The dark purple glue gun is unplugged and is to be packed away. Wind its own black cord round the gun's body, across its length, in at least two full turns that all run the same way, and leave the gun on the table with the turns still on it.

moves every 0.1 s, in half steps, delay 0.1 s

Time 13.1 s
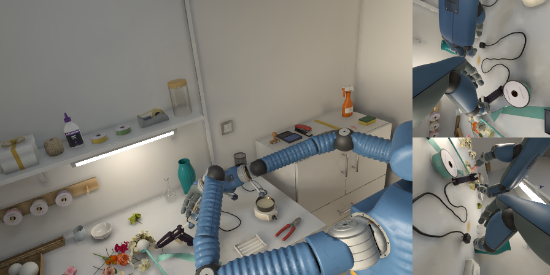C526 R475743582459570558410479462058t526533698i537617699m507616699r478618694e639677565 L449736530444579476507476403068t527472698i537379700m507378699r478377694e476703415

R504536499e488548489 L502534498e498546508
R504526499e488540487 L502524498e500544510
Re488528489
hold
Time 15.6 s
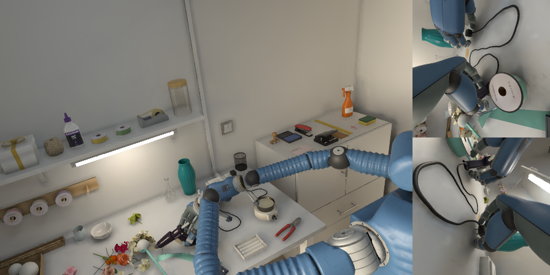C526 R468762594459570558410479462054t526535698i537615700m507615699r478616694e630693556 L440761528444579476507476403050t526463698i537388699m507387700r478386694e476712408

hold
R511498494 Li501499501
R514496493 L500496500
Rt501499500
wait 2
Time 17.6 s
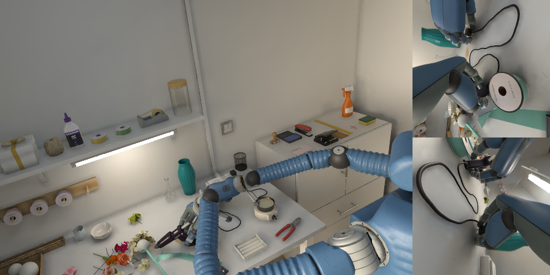C526 R469763593459570558410479462034t526542698i537599700m507605700r478600694e631693557 L439761528444579476507476403031t527456698i537395700m507403700r478402694e476712408

Rt504536489i500485494m501489496 Lt501484497i499509498m500503498
Rt504539487i499480493m501488496 Lt502473493i499515496m500506497
Ri499479493 Lt502478495i500512497
Rm500487496 Lt502477494i500514496m500508497
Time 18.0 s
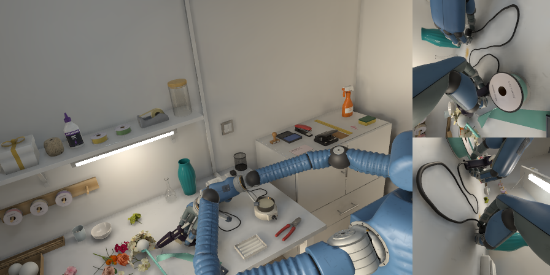C526 R469763593459570558410479462029t527548697i537601700m507604699r478597694e631693557 L439761528444579476507476403026t527452697i537397699m507403700r478405694e476712408

Ri500478493
R509496496 Lt503474492i499516495m501509496
Lt503470490i499518494m501510495
Lt503466488i499520493m501511495
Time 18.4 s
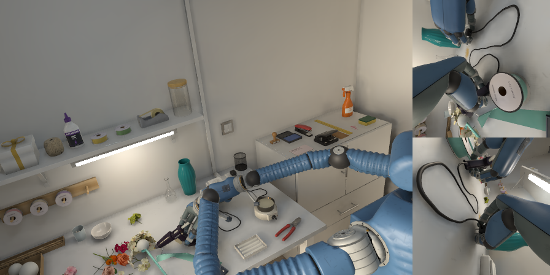C526 R469763594459570558410479462029t527548698i537601700m507604700r478597694e631693557 L439761528444579476507476403026t527452697i537397699m507403700r478405694e476712408

hold
hold
R512478492 L504478499500502500500t504468489e497490504
R516454491 L507458497500506500500e496476501
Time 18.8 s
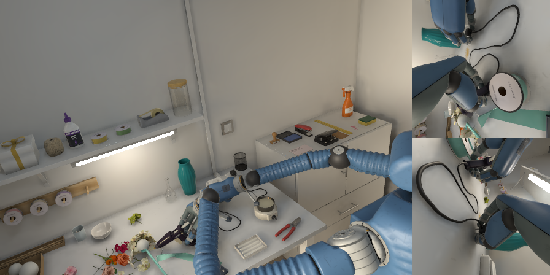C526 R469763594459570558410479462029t527548698i537601700m507604700r478597694e631693557 L439761528444579476507476403025t526451697i536397699m507403700r478405694e476712408

R527412489498502500500 L509416496500512500500e496470501
R537376487 L511382494500516500500
R546350487494504499500e534406521 L515358495500522500500
R553338488492506498500e539404520 L519352496500524500500
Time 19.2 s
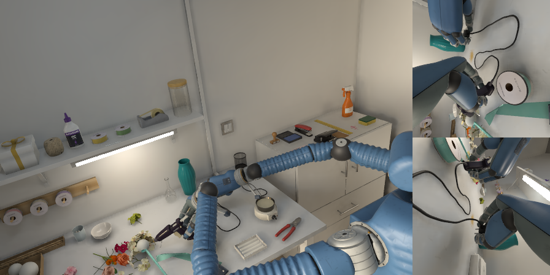C526 R473745593459570558410478463028t528548698i537601700m507604700r478597694e636680562 L441745528443580481498476403025t527451697i536397699m507403700r478405694e476705407

R559338491488508498500e542408517 L523354497500528500500
R562336496486510497500e543410511 L525358499500530498500
R566336499484510499500e543416509 L527362499498532500500
R567334501484512499500e542422504 L528364502498532500500
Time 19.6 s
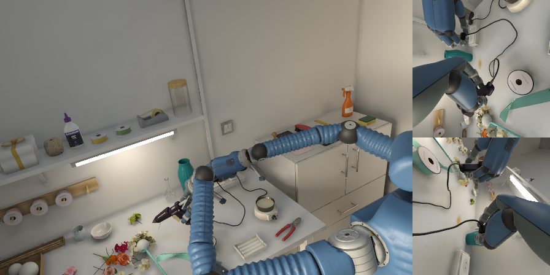C526 R482718592462574556408476469028t528548698i537601700m507603700r478597694e646662566 L444722528441580492481476405025t527451697i536397699m507403700r478405694e475700409

R571336502482512498500e542432504 L530368502498534500500
R575340505482512496500e541436500 L528372502500534500500
R584350507482512496500e546442503 L529382500500534500500e497464534
R594360511482512498500e556444507 L527394497500534500500e500454522
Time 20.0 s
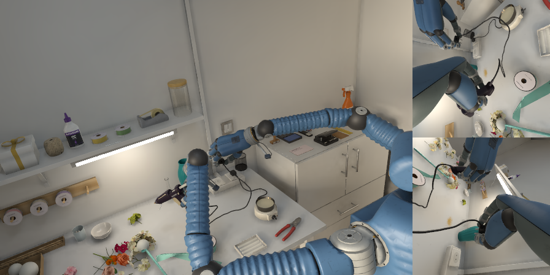C526 R494693593466579551406474478028t528548698i537601700m507603700r478597694e657648567 L449702529441581504461476411025t526451697i536397699m507403700r478405694e475695414

R609374514482512498500e570450516 L527408497500534502500e500450512
R623386519482514498500e582454521 L527420497500534502500e501456506
R636396523480514498500e591458525 L526432495500534502500e502462502
R642404527480514498500t502536488i499478492m501487495e595464523 L524440493500536500500e502466500
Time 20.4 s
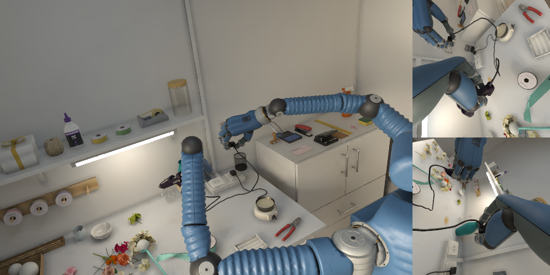C526 R513674595469583546405471487028t528548698i537601700m507603700r478597694e673638571 L453689530443581516444476421025t526451697i536397699m507403700r478405694e475687415

R647408528480514496500e598470520 L522446492500536500500e502468500
R649412528480514496500e594476517 L524448493502536500500e504468503
R651412529479514494500e593478513 L524448493502534500500e505470507
R651414529479514494500e590482508 L524448495502534500500e503472515
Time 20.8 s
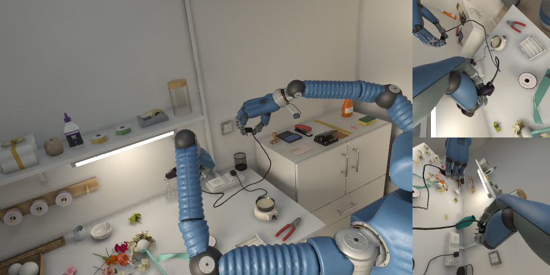C526 R537659600472588539405470497028t528548698i537600700m507603700r478597694e694632575 L457680529448581528428476435025t526451697i536397699m507402700r478405694e475681415

R654416527478514496500e589484506 L526452495500536502500e502472519
R654422527478514496500e587488503 L527458495500536502500e504472519
R656432525478514496500e591492502 L531464496500534502500e502478519
R660444524478514496500e591498502 L537470497500534500500
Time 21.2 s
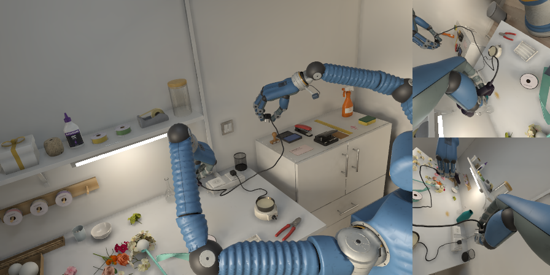C526 R562647604475592531405471508028t528548698i537600700m507603699r478597694e713630576 L461674529455581539416476452025t526451697i536397699m507402700r478405694e476677416

R665458521478514496500e598506501 L545484499498532500500
R668472518478514496500e602512500 L551494502498532502500
R672480518478514496500e605518497 L556502503498532502500
R672486516479514494500e603522494 L560504504500534502500
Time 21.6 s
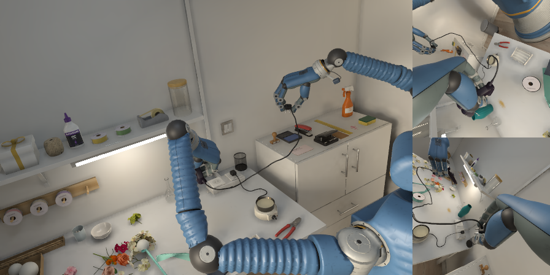C526 R586642607477594524406472517028t528548698i537600700m507603699r478597694e728631576 L468672530463581545409476467025t526451697i536397699m507402700r478405694e476676418

R674490517479514494500e602526492 L561506502500534500500e501498515
R675490515477514493500e598528487 L560506504498534500500e502492511
R675490515476514495500e595530485 L560508504498534498500e502490513
R675492515476514495500e589534481 L562510504498534498500e500496520
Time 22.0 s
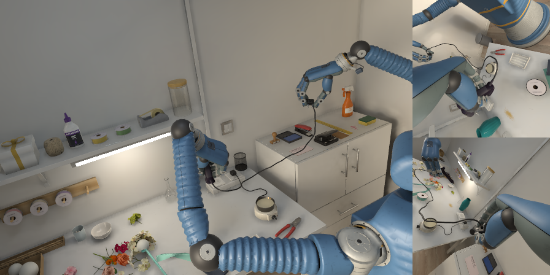C526 R615640609479597515407475528028t528548698i537600700m507603699r478597694e749635574 L478674531472581552404475486025t526451697i536397699m507403700r478405694e476676420

R674498519478514496500e586538481 L566516505498534500500
R674502519478514496500e582540480 L572520506498534500500
R673512523478512496500 L582530508498536500500
R671520524478512496500 L592538510498538500500
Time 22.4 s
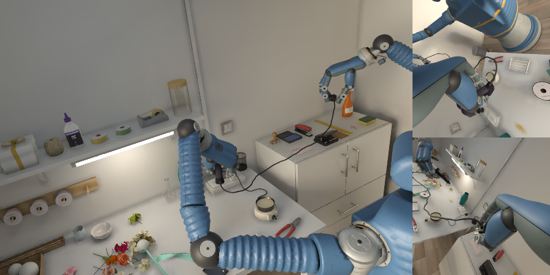C526 R647641613480598504410480540028t528548698i537600700m507603699r478597694e771645569 L492678532484582556403476508025t526451697i536397699m507402700r478405694e476676423

R668528528479512494500 L602550512498542500500
R664532529479514494500e562548478 L607558514498544500500
R656528527481512494500e551542482 L607562514498546500500
R644520525483512494500e542536482 L604562513498546500500
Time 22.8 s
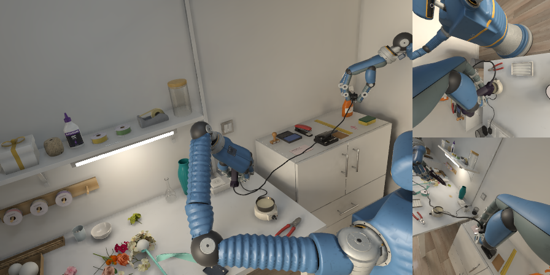C526 R670645616480598496413485547028t528548698i537600700m507603699r478597694e781651564 L507686535495582557408475529025t526451697i536397699m507402700r478405694e476678425

R620498520487508495500e523514488 L590558510498548502500t503469489i500521493m500512494
R593472515e501492496 L578554508497550504500
R557442511497502493500e474468507 L560548504498554508500
R524420511504500493500 L551544500500556508500
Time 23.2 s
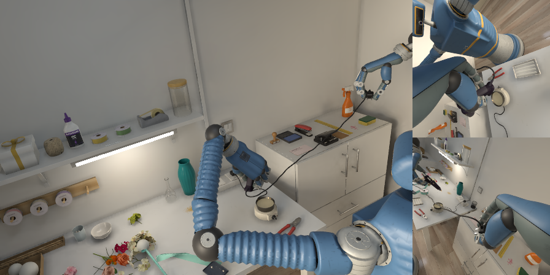C526 R690645620480598490416488552028t528548698i537600700m507603699r478597694e789656561 L523696537509583555420473553025t526451697i537397699m507402700r478405694e476680432

R491402514507498495500 L546540495502558511500e509500555
R463392521511498498500 L549538491504556511500t504466488i500522493m501513495r500502500e509492545
R439388529512498500500 L553534488510552512500e507496534
R420386535514500503500 L560532486512546513500
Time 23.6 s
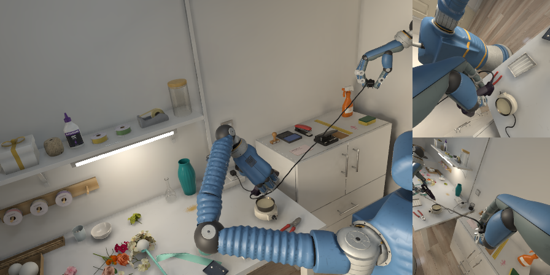C526 R688628624482598493415488551028t528548698i537600700m507603699r478597694e777644563 L533704536523583551446467577025t526450697i537397699m507402700r478406694e477680442

R402390539515502507500 L565530481516540509500
R386396540514504511500 L570530477517536507500
R374404540514504513500 L570526475518532504500
R366412536514504513500e379444514 L573524474518528502500
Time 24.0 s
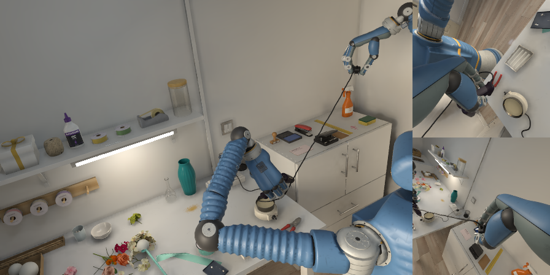C526 R670610632478597499416481551028t528548698i537600700m507603699r478597694e758630565 L545710534529579554465456583025t526450697i537397699m507402700r478406694e477681443

R362424535514506513500e381454513 L570520475519524498500
R365434532511506515500e387464512 L566516477517520497500t504466488i499523493m501514494r500505498
R389450524510506512500 L553512480515516497500
R419466516 L538506485511512496500
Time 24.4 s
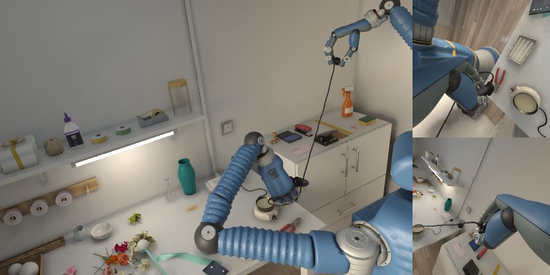C526 R650600637473596505418474551028t528547698i537600700m507603699r478597694e743623566 L556713531534575557474449582025t526450697i537397700m507402700r478408693e477683442

R457480510505504507500 L522502490
R485490505503502507500
hold
hold
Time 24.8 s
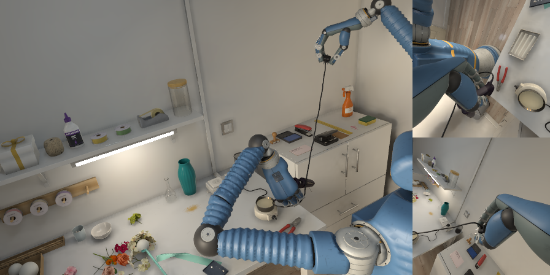C526 R641597639471595507419471552028t528547698i537600700m507603699r478597694e735620566 L560714530537572559476446581025t527450697i537397700m507403700r478409693e477683441

hold
hold
hold
hold
R504496499
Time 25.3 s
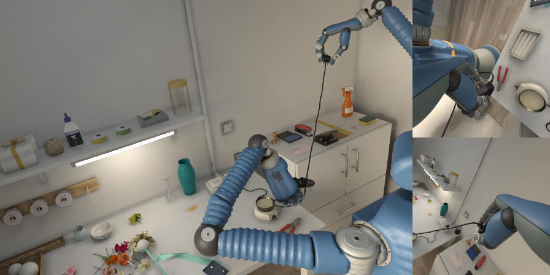C526 R641597639470595508420470551028t528547698i537600700m507603699r478597694e736621566 L560714530537572558476447581025t527450697i537397700m507403700r478409693e477684441

hold
Rt501536488
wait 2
R488498500500500502500 L507498495504502501500
R465498503501502504500 L516498493506504499500
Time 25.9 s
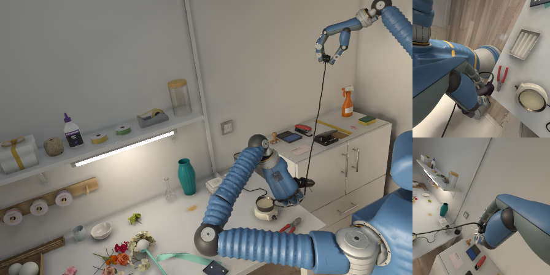C526 R641597639469595508420470551028t528547698i537600699m507603699r478597694e736621566 L560714530537572558476447581025t527450697i537397700m507403700r478409693e477684441

R424500511503502507500 L533500490511506498500e500512502
R387502516504504509500 L546502487515508497500e500518502
R359510521505504513500 L556502487517510497500e498518502
R346518524505504513500 L560500486517510495500e500512502
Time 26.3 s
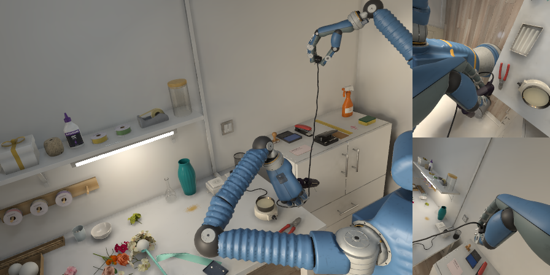C526 R624598642466593510422466552028t528547698i537600699m507603699r478597694e727620568 L567715529539568562479442578025t527450697i537397700m507403700r478409693e477685441

R348530526505504515500 L559494490518510493500
R349538529505504517500 L557488491518510491500
R353552530505504517500e432540533 L552484494516510491500
R355562530503504517500e432546533 L548480495516508491500
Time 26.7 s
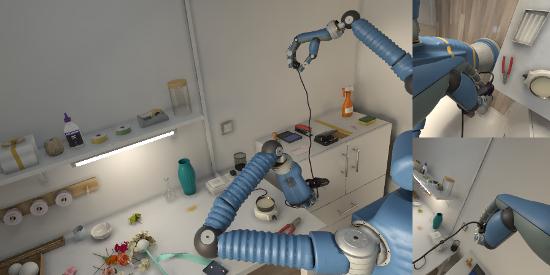C526 R601602647460591512425460553028t528547698i537600699m507603699r478597694e718622570 L575714528544562566481435574025t527450697i537397700m507403700r478409693e477685440

R358572528501506515500e428550532 L542474496515506489500
R362582525497506514500 L537468497513504488500
R367590520495504513500 L533462498511504486500
R374598515494504511500 L531458500511504486500
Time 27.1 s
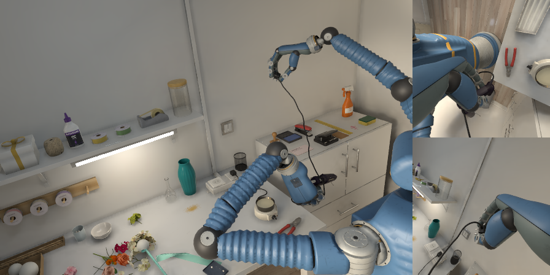C526 R574617652454588511429456556028t527547698i537600699m507603699r478597694e703630575 L582709528549553569479430569025t527450697i537397700m507403700r478409693e476685439

R383608511490504510500 L528452504511502484500
R393616505486504507500e430562525 L524446503509500484500
R405626495482502507500 L520440504508500481500
R415634487481500504500 L518434504506500481500
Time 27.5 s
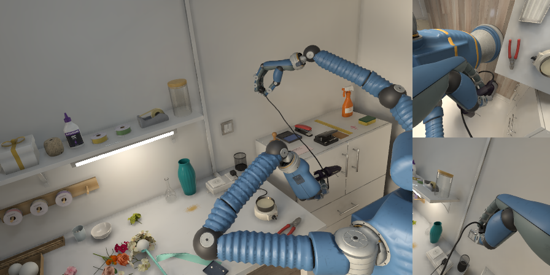C526 R554635653451587505432458560028t527547698i537600699m507603699r478597694e692638578 L586701529553545572473429565025t527450697i537397700m507403700r478409693e476685438

R431642480477500503500 L513430505504500478500
R444648472473498503500e471576531 L511424504504498478500e500506498
R462652466471496502500e484582538 L509418506502496478500
R475656462469494502500e494590540 L507412506500496478500
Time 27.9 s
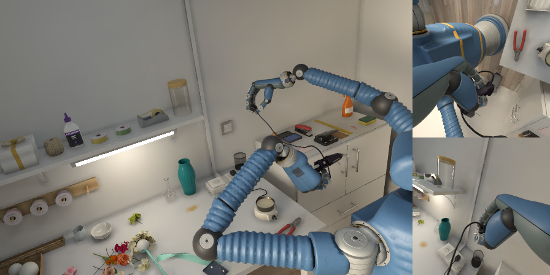C526 R543660649451587492432467565028t527547698i537600699m507603699r478597694e689648583 L588689530557538573464431563025t527450697i537397700m507403700r478409693e476684437

R490656457467492502500e509592538 L502408509498496477500
R504654452465488501500e515592536 L498402508497496477500
R520648443465486501500e527598538 L494400509495496476500
R532644433463484501500e534598535 L492398511495494476500
